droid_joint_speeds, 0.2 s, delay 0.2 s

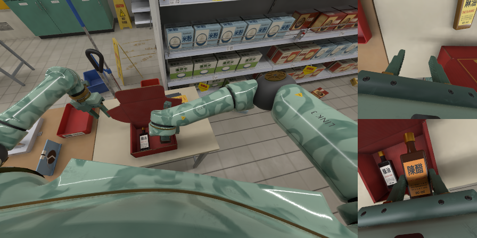R joints 80 -4 -110 102 -151 88 76, 324 101 946, 27 13 -96, 25 -97 -6, 50. L joints 17 59 -16 98 111 -119 66, 371 423 952, -10 -17 -98, 18 -97 14, 54. Torso joints 430. Base. Camera 105 9 1451, 50 6 -86, 13 -99 0

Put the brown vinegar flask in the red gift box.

[-0.03, -0.13, -0.03, -0.16, -0.03, 0.00, -0.03, 0.64, 0.55, -0.62, -0.36, -0.53, -0.64, 0.00, 0.52, 0.51, 0.000, 0.000, 0.000, 0.00]
